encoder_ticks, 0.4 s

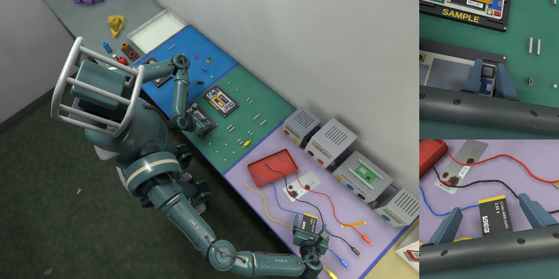R joints 43 74 -59 47 -35 66 -94, 480 -576 40, 56 52 -64, 68 -74 0, 94. L joints 68 12 -106 129 -152 114 125, 329 35 38, 63 13 -76, 21 -98 0, 23. Torso joints 412. Base. Camera 199 -543 1110, 8 41 -91, 88 -45 -12
2542,2891,1375,2585,1650,2793,979,94,2820,2186,843,3512,323,3348,3474,23,412,0,0,2048

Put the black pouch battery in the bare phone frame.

2540,2888,1376,2579,1652,2790,978,94,2820,2186,843,3512,323,3348,3474,18,412,0,0,2048
